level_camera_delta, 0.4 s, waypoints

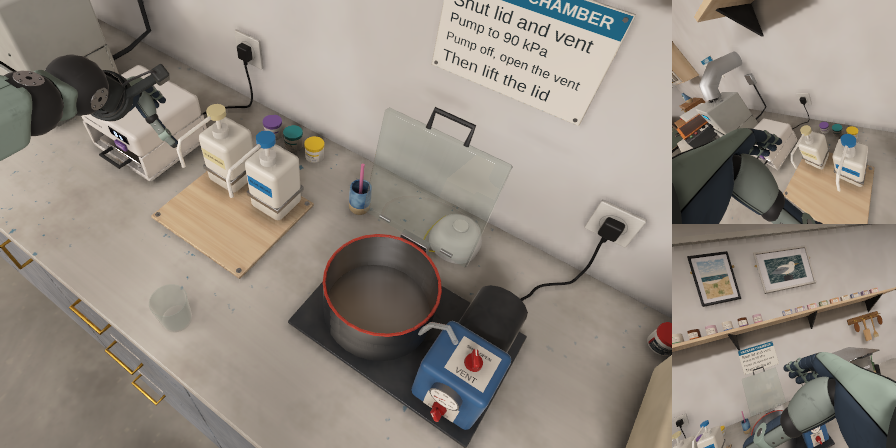R -126 427 56, -16 29 95, 94 -26 23, 81, tips 13 -10 103, 18 89 104, 3 90 105, -11 90 102. L -261 538 623, 41 90 15, 40 -3 -92, 81, tips 13 18 99, 18 -94 101, 3 -95 102, -11 -96 99. Camera 936, 1 79 61, 100 -2 0

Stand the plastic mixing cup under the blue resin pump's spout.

R500500500500500500500 L498581510500551495500t499499501i500499499m500500499r500500500
